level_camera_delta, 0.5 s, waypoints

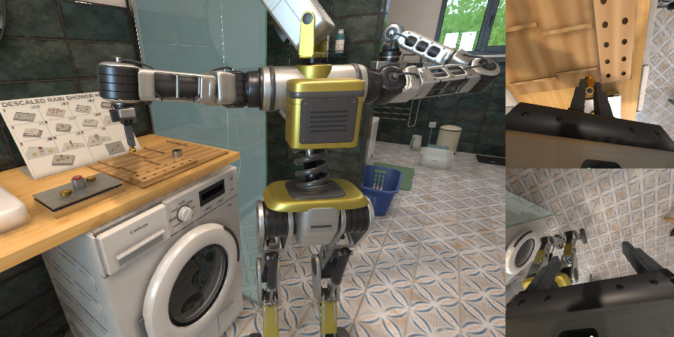R 484 127 1018, 0 100 0, 100 0 6, 110. L -424 245 883, 0 100 0, 54 0 -84, 15. Base. Camera 1257, -1 37 93, 100 2 0

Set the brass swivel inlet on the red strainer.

R500500500 L423498376500500500486 B500500500
